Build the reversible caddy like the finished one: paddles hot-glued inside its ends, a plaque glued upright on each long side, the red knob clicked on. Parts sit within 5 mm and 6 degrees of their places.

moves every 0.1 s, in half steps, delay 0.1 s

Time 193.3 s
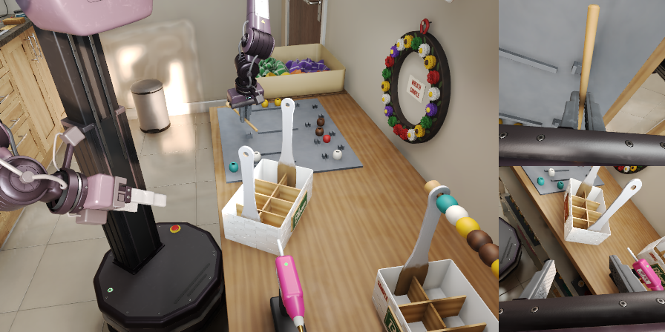C535 R450608373560563550580455461074e352516365 L489645519489597521414502449008e505530561

R510498530 L488464380484422500500
R519498544 L486466378484420502500e510506472
R523506546 L486468378486418504500e510510466
R521512538500498500500 L488468378488418504500e507516462
R516512526 L488468380492418506500
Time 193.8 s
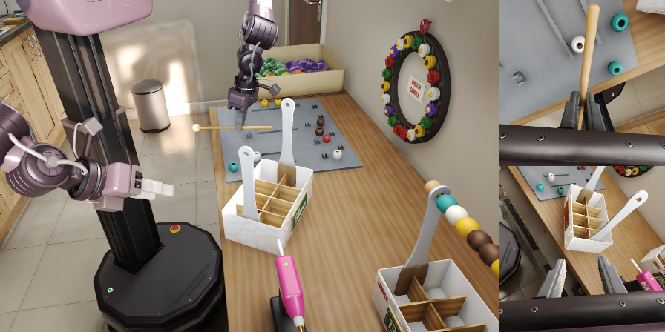C535 R455609382560563550580455461044e354517365 L486636484481598496474491404008e507533552

R510510514 L486468378494418508500
R504506506 L486468380498418510500
L486466382500418510500
L486462384500418510500
L486462386502418512500
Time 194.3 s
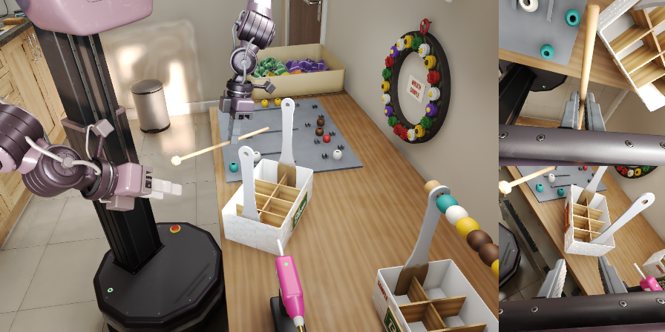C535 R457611384559563550580455462044e356518364 L483626450483596479551490414008e507540536

L488462390500422516500
L491466400498432516500e491512430
L493474426498448512500
L497482454498466508500
L498490482498484504500
